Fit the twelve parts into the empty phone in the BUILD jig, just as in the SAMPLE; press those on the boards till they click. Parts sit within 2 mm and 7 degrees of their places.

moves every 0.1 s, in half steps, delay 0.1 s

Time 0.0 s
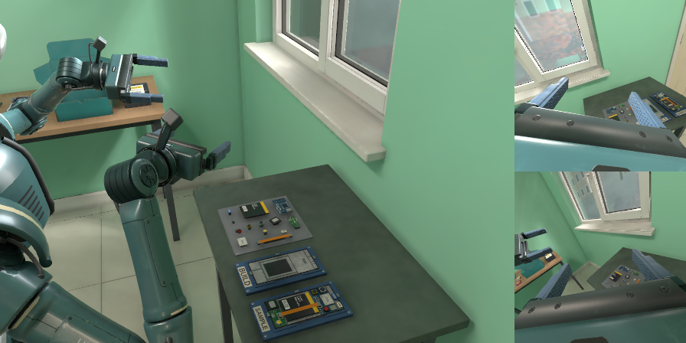C531 R467590432534516593593512464110e462643339 L440584497599513508502542409110e332618524

hold
R500496500 L500494500
R500482500e500482500 L500482500e500482500
R500466500e500464500 L500466500e498464499
R500452500e503454502 L500452500e502456501
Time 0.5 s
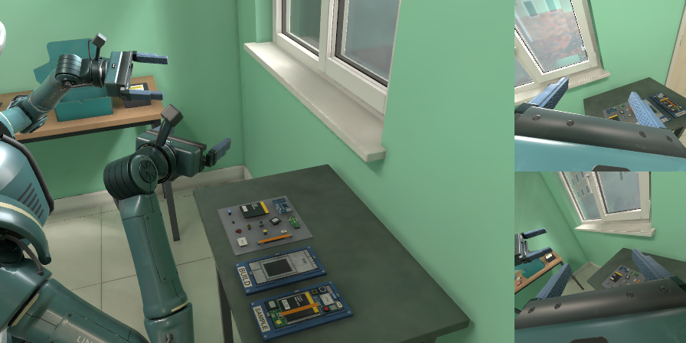C531 R467586432534516593593512464110e463639340 L440579497599513508502542409110e332614524

R500450500e504452505 L500450500e504456500
R500452500e502454504 L500452500e504456500
R500454500e502454501 L500454500e500456500
R498458499e500458500 L500458500e498458499
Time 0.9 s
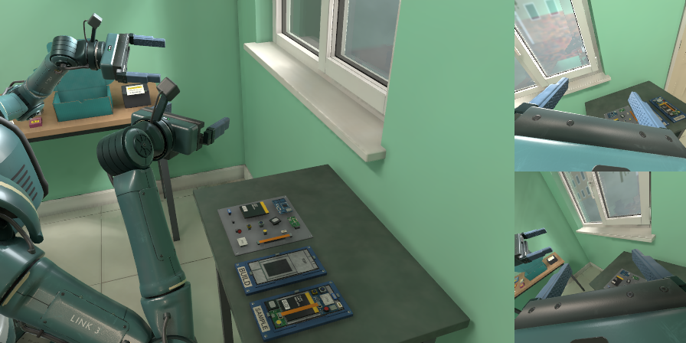C531 R467575432534516593593512464110e464628340 L440569497599513508502542409110e333604525

R500462500e498460496 L500462500e498460499
R500470500e491468492 L500472500e492462498
Re492482493 L500486500e492476498
hold
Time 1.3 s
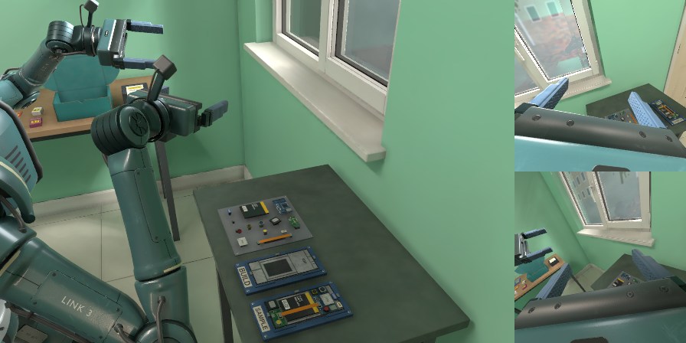C531 R467569432534516593593512464110e462622339 L440563497599513508502542409110e331597524

hold
R502498501
hold
hold
B505499492
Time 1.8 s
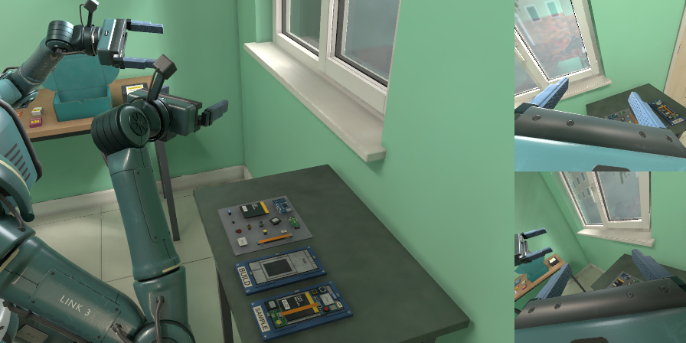C531 R467569432534516593593512464110e462622339 L440563497599513508502542409110e332597524

B514496477
B524493460
B532490446
B538487436
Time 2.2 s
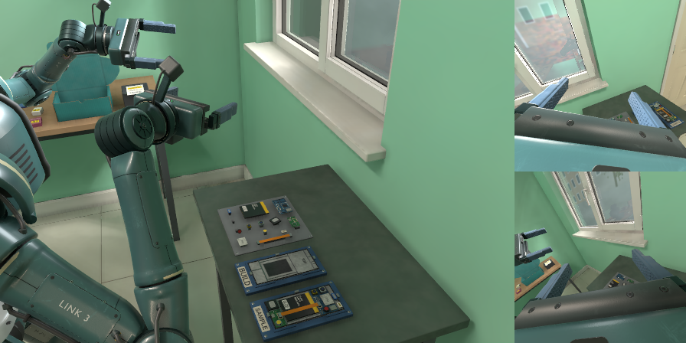C531 R480569423544516589588512455110e465622331 L459563490599513497492542410110e355597529

B540486433
B539487434
B535489440
B528491452
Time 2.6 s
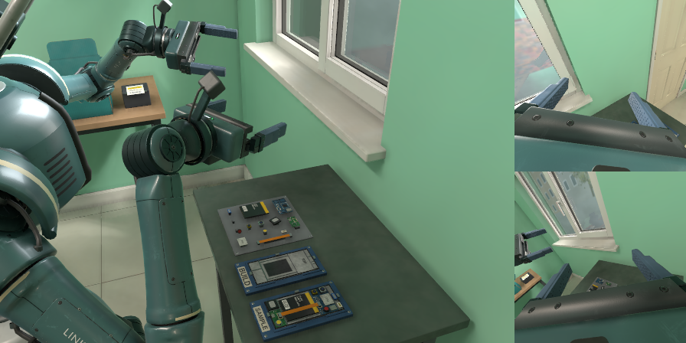C531 R498570404558516580579512440110e468622315 L490563474597514480476542413110e398597531

B518494468
B508497485
hold
hold
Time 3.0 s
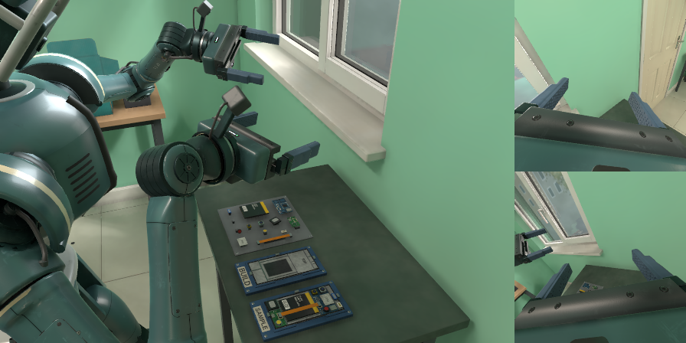C531 R506570394564516575574512434110e468622310 L504563465595514472469542415110e412597530

hold
hold
hold
hold
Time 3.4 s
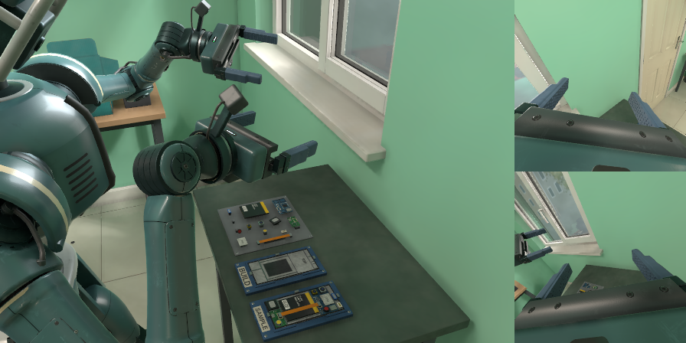C531 R505569395564516575574512434110e468622310 L503563465595513473469542415110e411597530

hold
L500502498500502500500
L500508490500506502500
L498516479502512502500
L494524466502520502500e499518496
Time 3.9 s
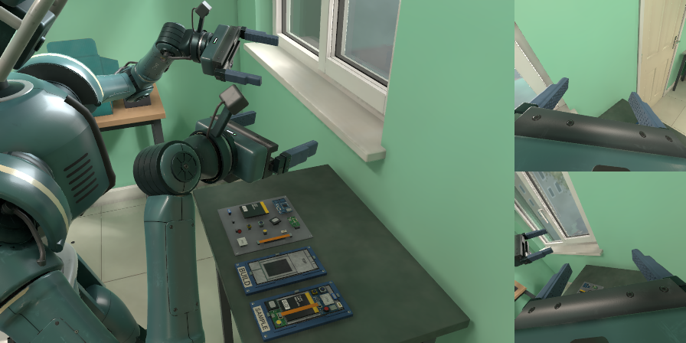C531 R505569395564516575574512434110e468622310 L503565462593515467464543417110e411597530

L489530456500526502500e497526493
L485532447496532501500e495528491
L480532440492538499500e489530492
L474528441487540496500e486536489
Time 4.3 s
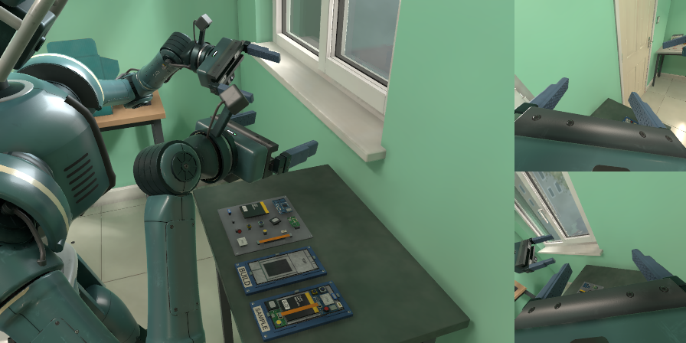C531 R505569395564516575574512434110e468622310 L500571452584514447446540426110e410603528

L471520446481538493500e484540487
L471510454474532487500e480542484
L477500470466524484500e474544483
L483494491460514483500e469546480
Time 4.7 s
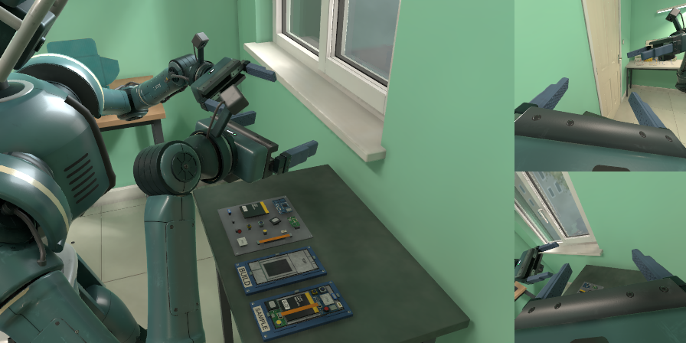C531 R505569395564516575574512434110e468622310 L494574442569496427432532434110e405612525

L495494515456502482500e461546479
L509502542454486486500e457544476
L521518567455472492500e452544475
L531540589459458501500
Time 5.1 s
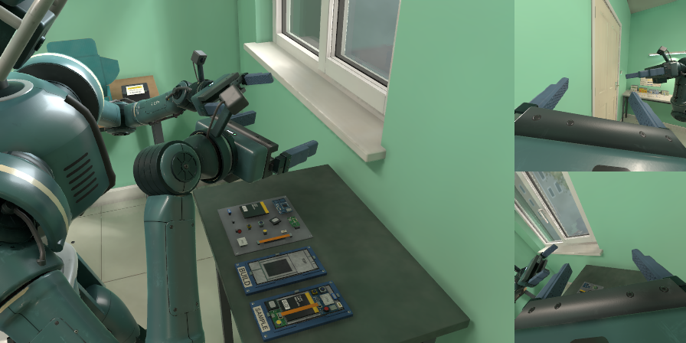C531 R505569395564516575574512434110e468622310 L494574450571465439440514421110e396622520

L537568604465448514500e444536472
L531598611472444523500e440528473
L521630613482442535500e438522473
L505654609490442547500e440518473
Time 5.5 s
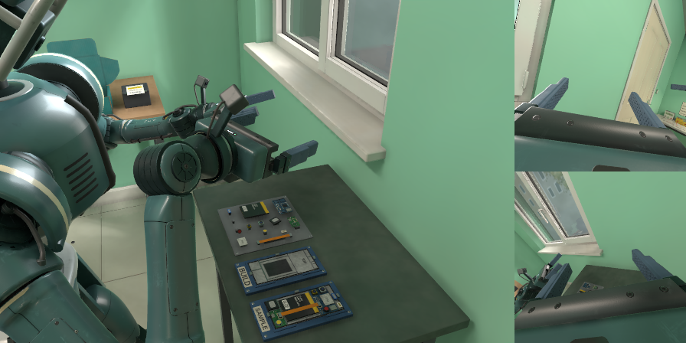C531 R505569395564516575574512434110e468622310 L501594473593470480476489404110e383628514

L487672597494448556500e441512476
L466678579499456563500e443506476
L448676564501464565500e447504477
L433664545503474563500e451500479
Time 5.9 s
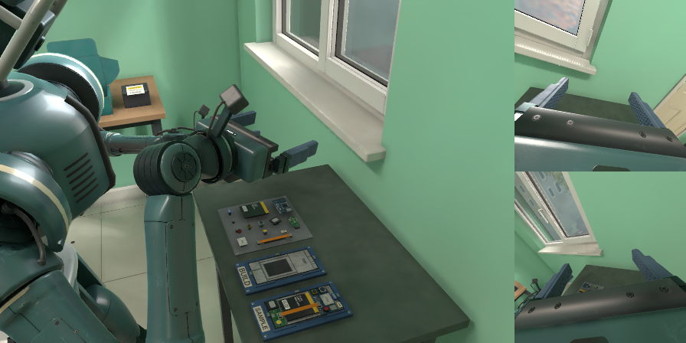C531 R505569395564516575574512434110e468622310 L496631491598513514516486402110e371630508

L427646532504482560500e456498482
L428622518503488553500e464496486
L432600508500494545500e470496489
L442576504500496536500e475496490
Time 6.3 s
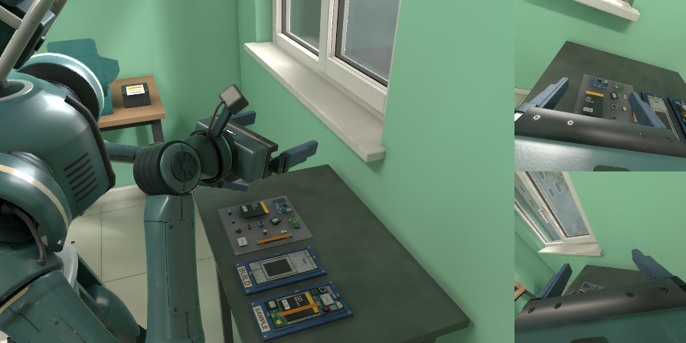C531 R505569395564516575574512434110e468622310 L481659496584549523529496404110e362630505

L457552503499498526500e485496493
L476528500500500514500e492498497
hold
hold
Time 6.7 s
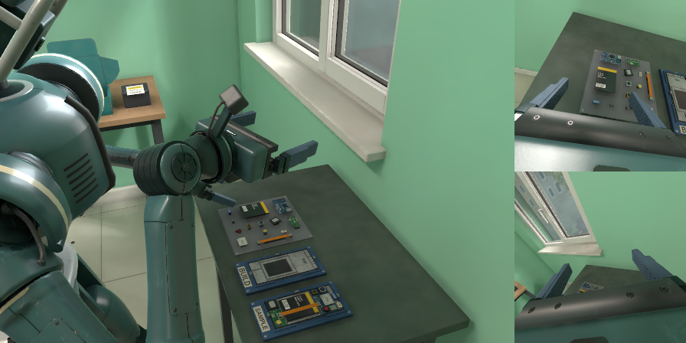C531 R505569395564516575574512434110e468622310 L475666496577559524530500404110e360629504

hold
L500500500
L500502500500500500460
L500508500500500500460
L502516500500500500460
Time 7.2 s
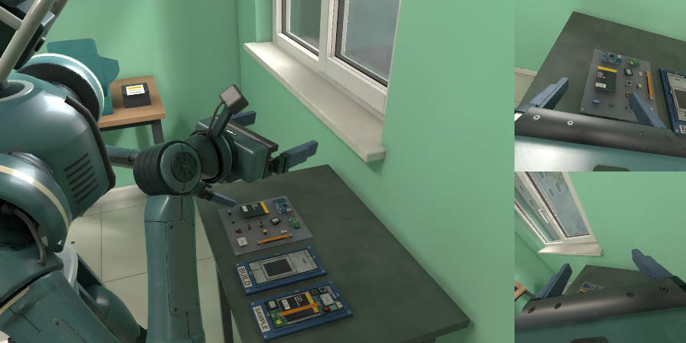C531 R505569395564516575574512434110e468622310 L475666496577559524530500404105e360629503

L502520500498500498460
L502520500498500498460
L500520500500500500460
L502520500500500500460
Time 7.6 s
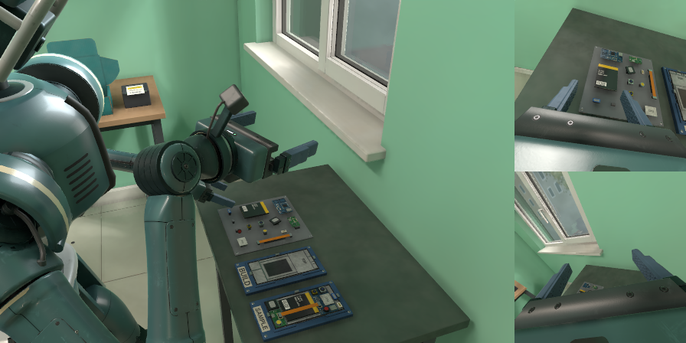C531 R505569395564516575574512434110e468622310 L475670496578558523530499404069e360631502

L502520500498500498463
L502520498
L500520500
L502520500
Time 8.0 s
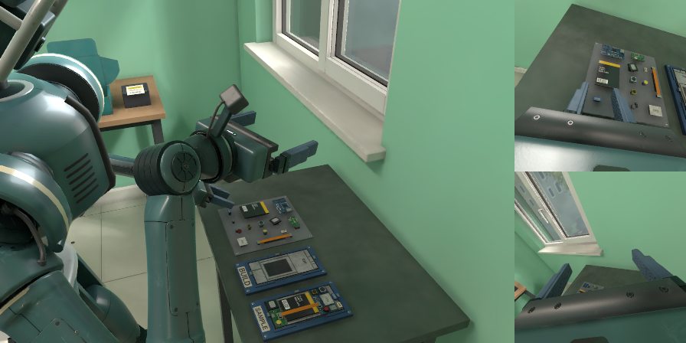C531 R505569395564516575574512434110e468622310 L475675496578558523530498404033e359632500

L500524500
L500526500
L500520500
L500510500
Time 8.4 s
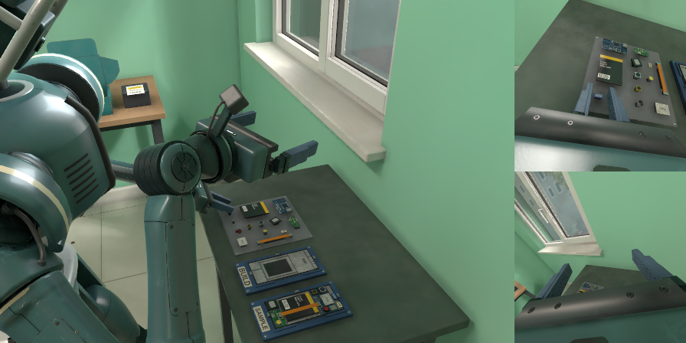C531 R505569395564516575574512434110e468622310 L476680496578558523530498404027e360634498

L500504500
hold
hold
L500500500500500500487
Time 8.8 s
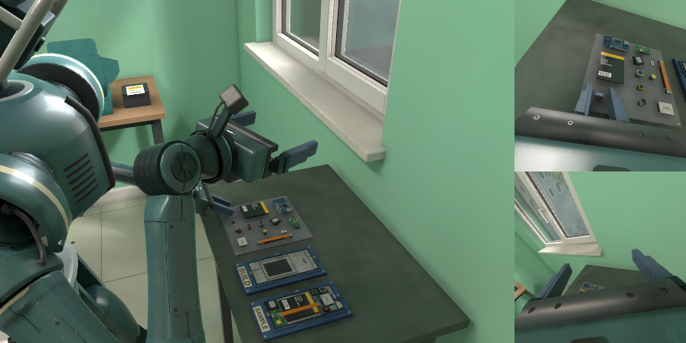C531 R505569395564516575574512434110e468622310 L476681496578558523530498404027e360634498

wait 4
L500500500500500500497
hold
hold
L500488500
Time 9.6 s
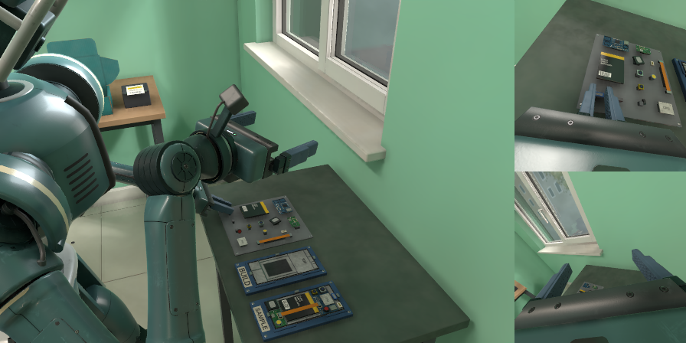C531 R505569395564516575574512434110e468622310 L476681496578558523529498404017e360634498

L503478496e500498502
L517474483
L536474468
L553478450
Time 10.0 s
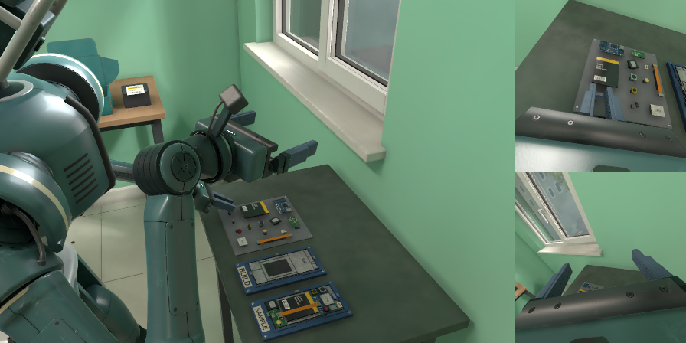C531 R505569395564516575574512434110e468622310 L479676493578558523530498405018e363636497

L566482436
L573488430e578552451
L573496430e579548443
L574500428e579540441
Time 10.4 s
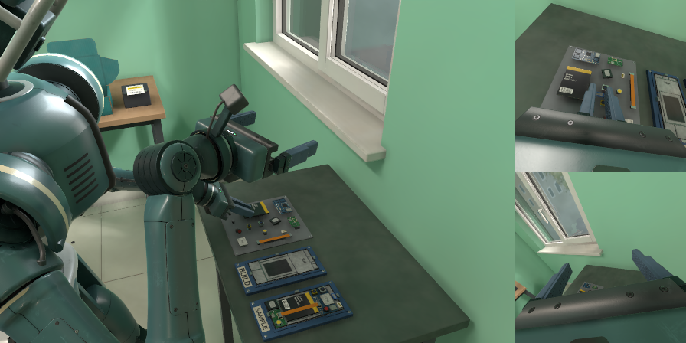C531 R505569395564516575574512434110e468622310 L494673479578558523530498405017e379647488

L574500428e581532441
L576500428e581524441
L574502428e579516441
L573504430e577508440
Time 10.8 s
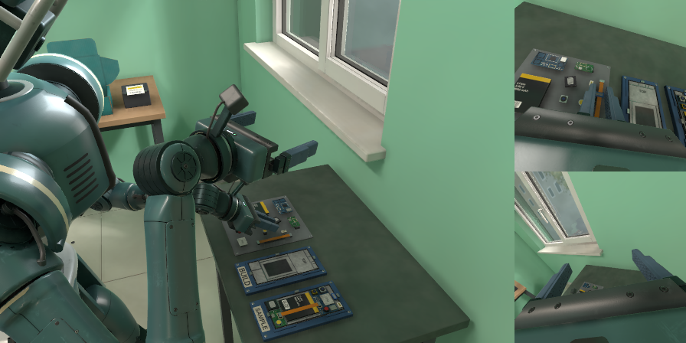C531 R505569395564516575574512434110e468622310 L512673461578558523530498405017e397652475

L573508430e575502440
L569514433e568498445
L559518441e559494451
L544520457e543492463
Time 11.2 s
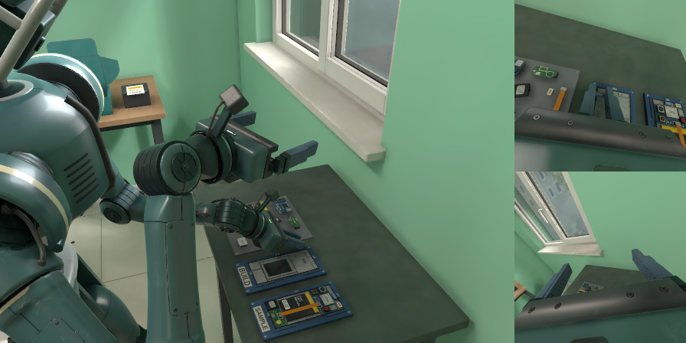C531 R505569395564516575574512434110e468622310 L525676449578558523530498405017e412652463

L529520471
L515512486
L503504496
L500500500
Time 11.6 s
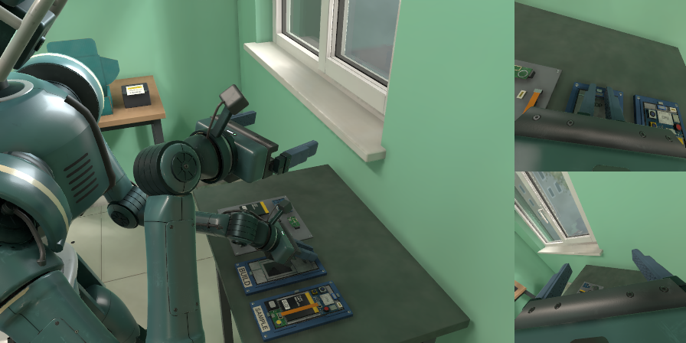C531 R505569395564516575574512434110e468622310 L529678445578558523530498405017e416651459

hold
hold
L500504500
L500506502
L500508500
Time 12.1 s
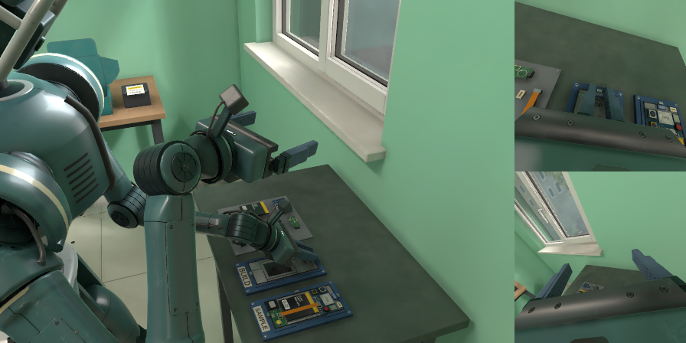C531 R505569395564516575574512434110e468622310 L529679445578558523529498404017e416651459

L500506500500500502500
L500504500
hold
hold
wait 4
